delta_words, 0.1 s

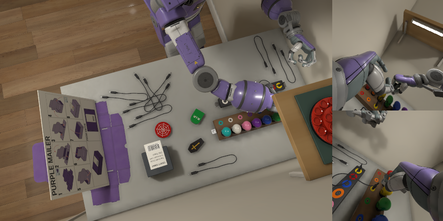R 539 1055 276, 8 100 1, 97 -8 22, 0, tips 35 65 102, 21 42 64, 5 40 64, -10 38 59. L 559 944 417, -36 25 -90, -86 29 42, 10, tips 18 -29 106, 17 -65 108, 7 -44 74, -10 -40 66. Base. Camera 1181, 1 97 23, 100 -1 0

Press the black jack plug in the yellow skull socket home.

R right 4 down 33 away 27 tipaway 0t500500500i500500501m500499501r500500500 L right 0 open 1t500500500i500500500m500500500r500501499 B500500500
